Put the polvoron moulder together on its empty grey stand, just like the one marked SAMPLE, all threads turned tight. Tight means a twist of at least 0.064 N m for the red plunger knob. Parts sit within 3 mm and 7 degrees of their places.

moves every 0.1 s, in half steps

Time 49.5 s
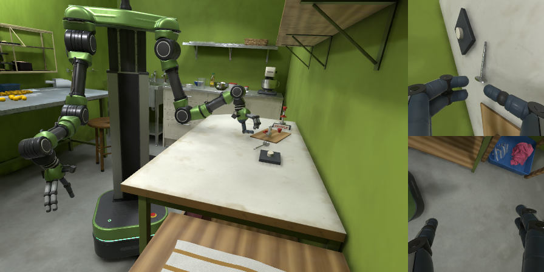C517 R366639445527594478507476403126t500425646i512574647m488574647e342572525 L569580537552556435470583547022t500520630i512481631m488481630e472574586

Re500488496 Le496492500
Re500478496 Le490484502
Re501468494 Le487474503
Re500460491 Le485468504
R497500501e501454489 L499500502e485464504
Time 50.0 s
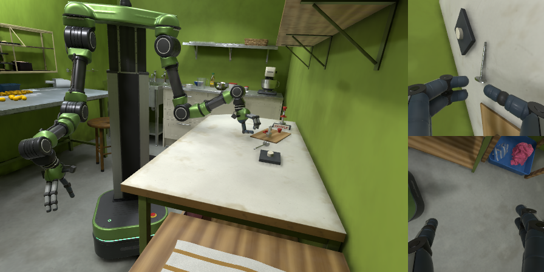C517 R366639445527594478507476403126t500425646i512574647m488574647e342567524 L569580537552556435470583547022t500520630i512481631m488481630e470571587

Re503448486 Le482458505
Re502442483 Le482456505
Re503438481 Le482452505
Re504436479 Le483452503
Re503438477 Le485452504
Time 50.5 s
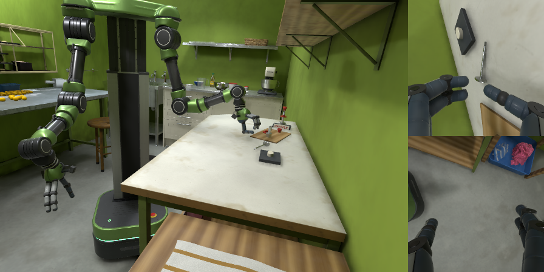C517 R366639445527594478507476403126t500425646i512574647m488574647e342555521 L569580537552556435470583547022t500520630i512481631m488481630e467562588

Re503440477 Le487456503
Re504444475 L497498501e489460504
R499498502e503450477 L497496501e492464503
Re504458479 Le493472501
R499496502
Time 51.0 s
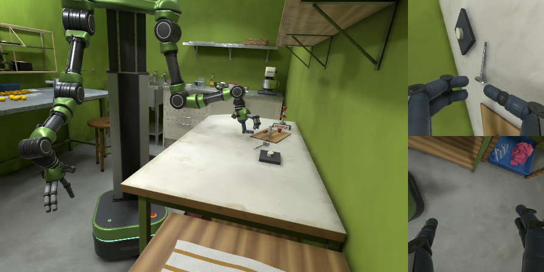C517 R366639445527594478507476403126t500425646i512574647m488574647e343544517 L569580537552556435470583547022t500520630i512481631m488481630e464553588

Re503482490
hold
hold
hold
hold
L504502497509502504500
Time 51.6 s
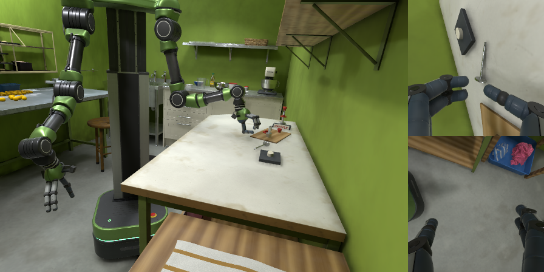C517 R366639445527594478507476403126t500425646i512574647m488574647e343542516 L569580537552556435470583547022t500520630i512481631m488481630e464552588

L509508491518502509500
L516514481527502513500
L519520476533502519500
L521522472537502521500
L521522472539504521500
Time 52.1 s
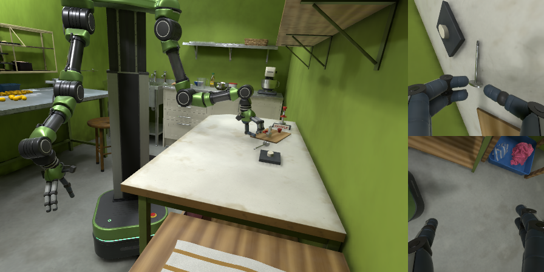C517 R366639445527594478507476403126t500425646i512574647m488574647e343542516 L572584533543574448462567564022t500520630i512481631m488481630e474548583

L521520475539502521500
L520520474539502521500
L521522472539502521500
L521522472539502521500
L520524474539502521500
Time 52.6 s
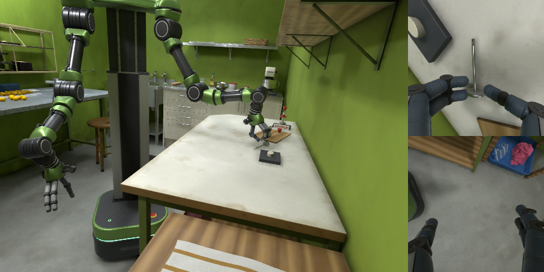C517 R366639445527594478507476403126t500425646i512574647m488574647e343542516 L576590528531590468455543579022t500520630i512481631m488481630e490538571

L516526477537502521500
L509526487531502518500
L503522495524500514500
L498518499517498511500
L497512501513498506500
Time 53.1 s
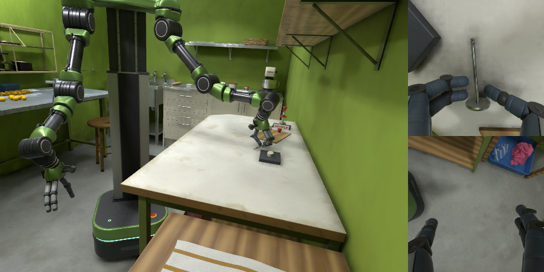C517 R366639445527594478507476403126t500425646i512574647m488574647e343542516 L579596525519598489452519586022t500520630i512481631m488481630e502525560

L497508501
L496504503504500502500
hold
L497502501
Lt500502501
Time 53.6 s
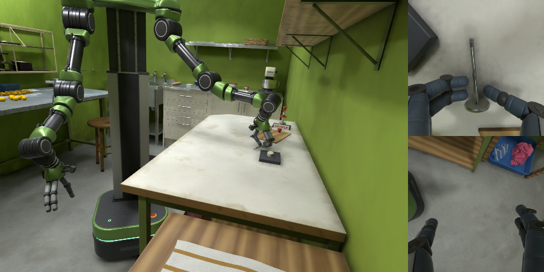C517 R366639445527594478507476403126t500425646i512574647m488574647e343542516 L579596525517598492451515586021t500519629i512481631m488481630e505522558

hold
Lt500500501i500501500
Lt500497499i500502499m500502499
Li500503499
L497500501t500497499m500502499
Lm500502500
Lt500499500i500501500m500502500
hold
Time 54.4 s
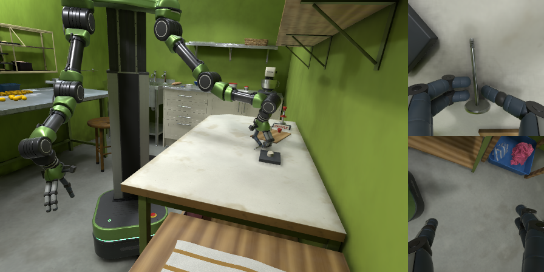C517 R366639445527594478507476403126t500425646i512574647m488574647e343542516 L579597525517598492451515586015t500516628i512484630m488484630e505522558

Lt500499500i500501500
Li500502500m500501500
Lt500499500m500501500
Lt500499502i500502501m500502501
Lt500497502i500504501m500504501
Li500504501
Lt500496501i500505500m500505500
Lt500496500i500505500m500505500
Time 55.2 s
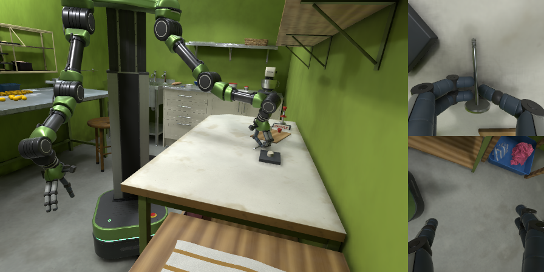C517 R366639445527594478507476403126t500425646i512574647m488574647e343542516 L579597525517598492451515586005t500511629i512489631m488490630e505522558

Lt500501500i500500499m500505500
Li500499499m500502500
Lt500498499i500502499m500501499
Lt500495498i500504499
L496496503m500501499
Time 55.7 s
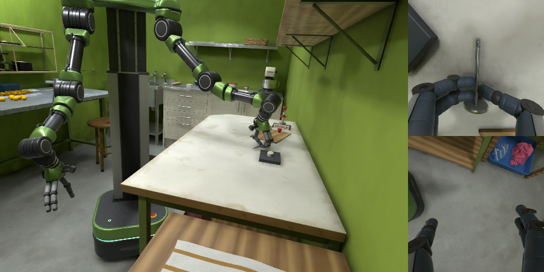C517 R366639445527594478507476403126t500425646i512574647m488574647e343542516 L579597525517598492451515586002t500510629i512490631m488491630e505522558

L496494503
L496490503t500497499
L499488502
L499486502496500498500i500503498
L499484502493500496500
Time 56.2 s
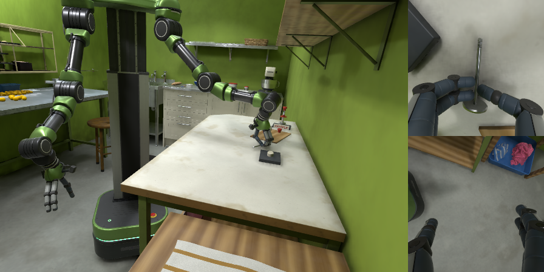C517 R366639445527594478507476403126t500425646i512574647m488574647e343542516 L579595525517598491451516586002t500510629i512491631m488491631e504523559

L496480503488502492500
L496478503485502490500
L494482504
hold
L497494501496500498500
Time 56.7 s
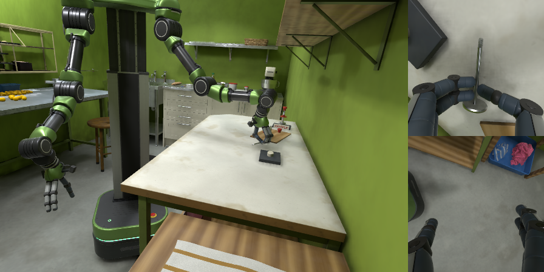C517 R366639445527594478507476403126t500425646i512574647m488574647e343542516 L578592526521596484453525585002t500510629i512491630m488491631e499529562

hold
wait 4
L496496503
hold
hold
Lm500503498
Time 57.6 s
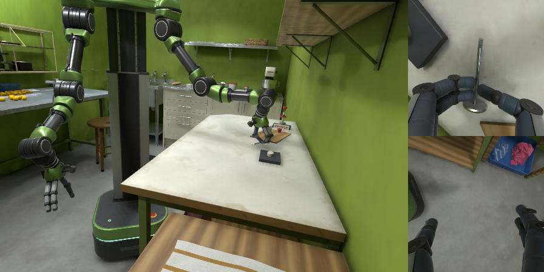C517 R366639445527594478507476403126t500425646i512574647m488574647e343542516 L578592526522596483453526585002t500510629i512491630m488491631e499529563

hold
hold
L497494501493498496500
L499492502484494492500
L499492502472490488500
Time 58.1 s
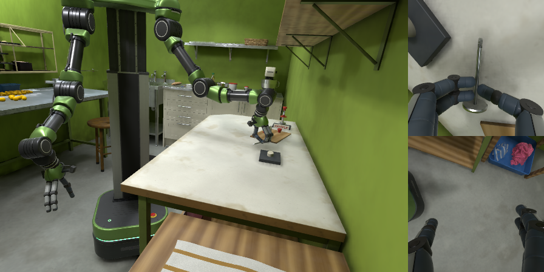C517 R366639445527594478507476403126t500425646i512574647m488574647e343542516 L579592525525595478452531582002t500510629i512491630m488491630e498531564

L498490504464488487500
L499486502461486485500
L500484500461484485500
L499482497460480487500
L499482493461476489500
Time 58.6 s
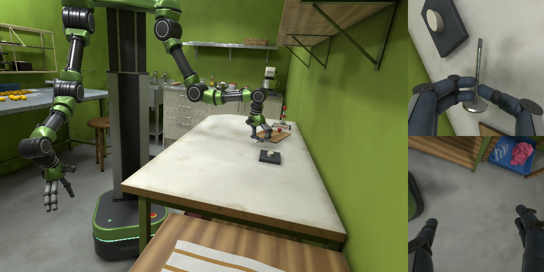C517 R366639445527594478507476403126t500425646i512574647m488574647e343542516 L579589525537582457448557564002t500510629i512491630m488491630e490539573

L501480489462472492500
L501480485462470495500
L501480480463470497500
L500480478464468500500
L499480475465466503500
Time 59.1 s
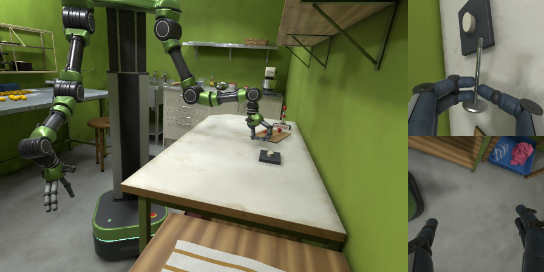C517 R366639445527594478507476403126t500425646i512574647m488574647e343542516 L580585520550568447438571534002t500510629i512491630m488491630e484543577

L499478475467466504500
L499478475469466505500
L500478473469466505500
L500478473468466506500
L500478473468466506500
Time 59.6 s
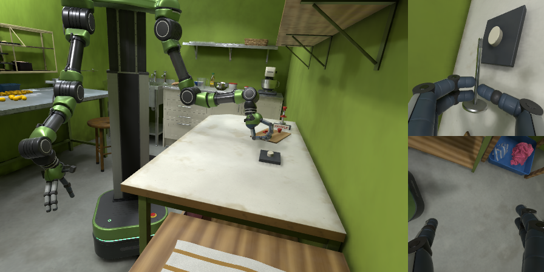C517 R366639445527594478507476403126t500425646i512574647m488574647e343542516 L581581514561558447431572500002t500510629i512491630m488491630e480545578

L500480473468466506500
L500480473468464506500
L498482472466464505500
L498484472467464504500
L498486472469466505500
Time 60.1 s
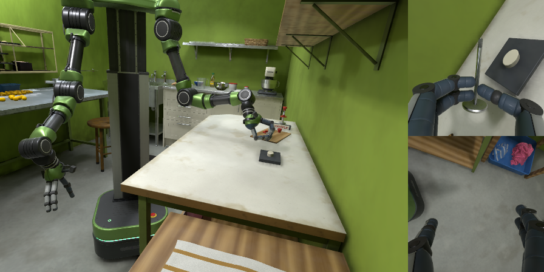C517 R366639445527594478507476403126t500425646i512574647m488574647e343542516 L582577508573549452433565465002t500510629i512491630m488491630e476547579

L500486473469466505500
L501488471468466506500
L501488471468466506500
L501490471469466505500
L499492470469466505500
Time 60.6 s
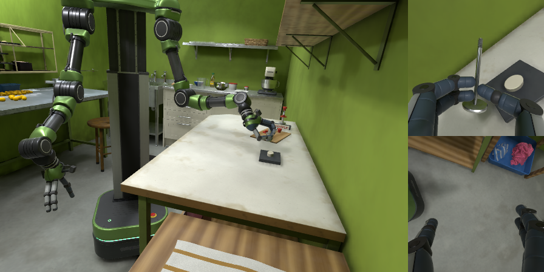C517 R366639445527594478507476403126t500425646i512574647m488574647e343542516 L582575502582543461443551436002t500510629i512491630m488491630e472548578

L499494470469464505500
L499494470469464505500
L500496473469464505500
L500496473467466504500
L501496471468466506500
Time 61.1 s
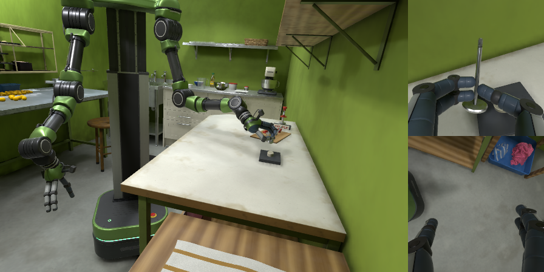C517 R366639445527594478507476403126t500425646i512574647m488574647e343542516 L583574496588539474461532414002t500510629i512491630m488491630e470549576

L501496471468466506500
L501494471469464505500
L501496471469466505500
L500494473471468504500
L501494476473472505500
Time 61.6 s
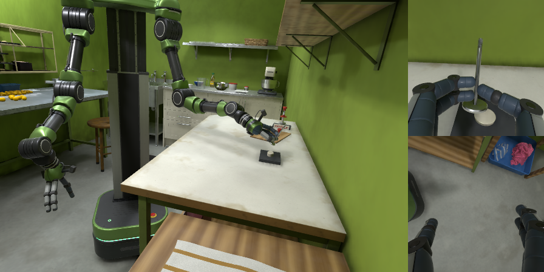C517 R366639445527594478507476403126t500425646i512574647m488574647e343542516 L584574490591539488483510402002t500510629i512491630m488491630e470547571

L501496480479478503500
L498496486484484501500
L497496492491490500500
L497496496
hold
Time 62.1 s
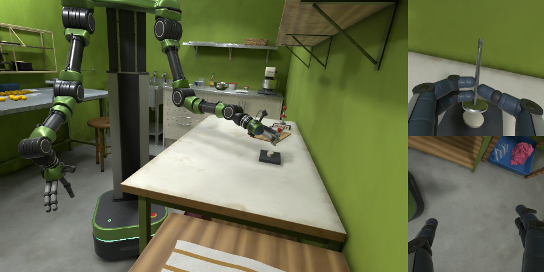C517 R366639445527594478507476403126t500425646i512574647m488574647e343542516 L584573488592539494493501400002t500510629i512491630m488491630e471546568

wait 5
L501498503
hold
hold
hold
hold
R499502502
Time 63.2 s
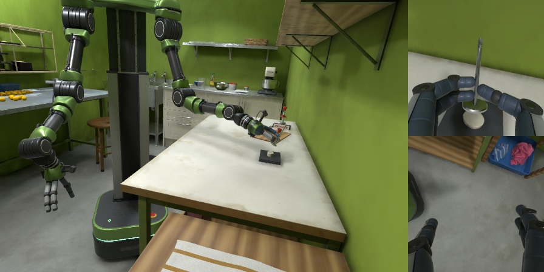C517 R366639445527594478507476403126t500425646i512574647m488574647e343542516 L584574488592539494493501400002t500510629i512491630m488491630e471546568

R499508502e501508494 Le501510498
R499516502e500518496 Le501520498
R499526502e502528496 Le501530498
R499532502e500534496 Le501536498
R499538502e500538496 L497494501e501540498
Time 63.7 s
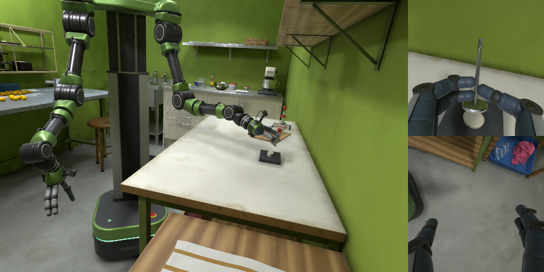C517 R366644445527594478507476403126t500425646i512574647m488574647e343546516 L584574488592539494493501400002t500510629i512491630m488491630e471551568

R499544502e500544496 Le502544496
R499548502e500546496 Le504548497
R499550502e501548494 L499496502e504548496
R498550499e501548494 Le505548494
R497548501e500550496 Le507548495
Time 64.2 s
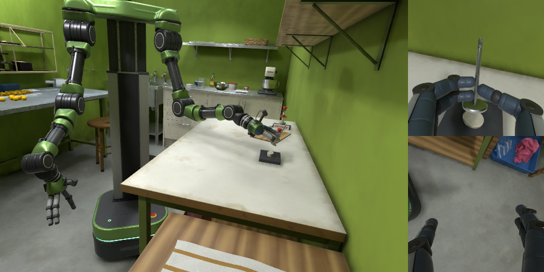C517 R366654445527594478507476403126t500425646i512574647m488574647e343556516 L584573488592539494493501400002t500510629i512491630m488491630e471560568

R499546502e501550498 Le507546495
R499542502e501544498 L499498502e507542495
R499536502e502536496 Le505534494
R499528502e500528496 L499498502e505526494
R499520502e500518496 Le504518496
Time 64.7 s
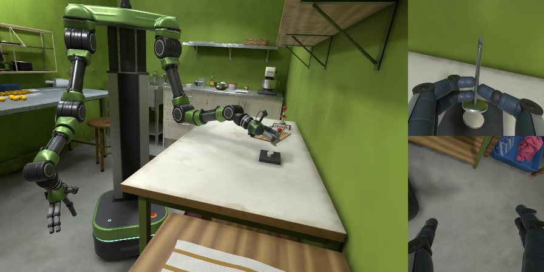C517 R366663445527594478507476403126t500425646i512574647m488574647e343565516 L584574488592539494493501400002t500510629i512491630m488491630e472569567

Re500510496
hold
hold
hold
L495504502498504495500
L492508503497506487500
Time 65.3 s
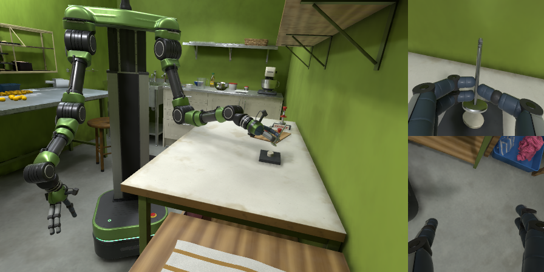C517 R366664445527594478507476403126t500425646i512574647m488574647e343567516 L584574488592537493492501400002t500510629i512491630m488491630e472571567

L487514503496510480500
L487516503497512474500
L486520502496514471500
L486520502497514470500i500503498m500502499
L486518502496514471500
